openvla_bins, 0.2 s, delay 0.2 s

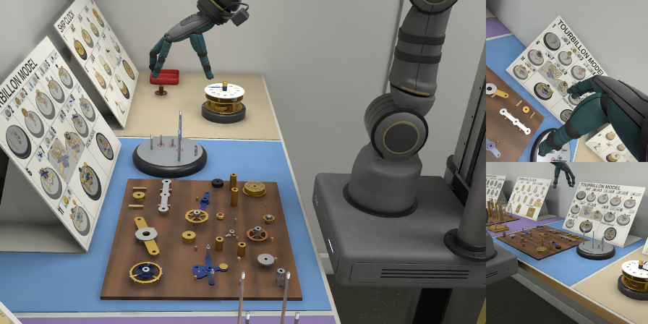R -111 -163 1021, -6 88 48, -100 -3 -8, 81, tips 13 -10 103, 18 89 104, 3 90 105. Base. Camera 1477, 6 -88 -47

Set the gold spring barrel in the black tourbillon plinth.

127 142 135 128 128 128 255 128 128 128 128 128 128 128 128 128 128 128 128
